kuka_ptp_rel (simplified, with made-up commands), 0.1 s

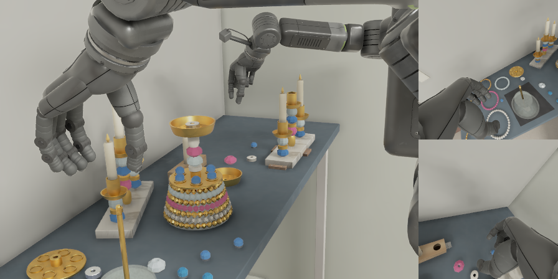R joints 52 64 -49 103 41 -83 85, 515 -411 191, 15 13 -98, 65 -76 0, 28, tips 15 17 125, 15 77 125, 6 43 74, -10 41 66, -22 39 59. L joints 48 116 -43 120 113 -50 13, 328 434 337, 0 -20 -98, -100 0 0, 47, tips 15 -16 124, 21 -78 126, 4 -78 125, -12 -78 122, -27 -80 109. Torso joints 364. Base. Camera 13 841 518, 40 -86 -32, -91 -41 -5

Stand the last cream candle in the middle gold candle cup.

R: PTP_REL {A1 0.83, A2 -3.65, A3 -0.88, A4 -2.31, A5 -1.75, A6 -0.32, A7 -0.31}
R: GRIP(28.6)
L: GRIP(47.7)
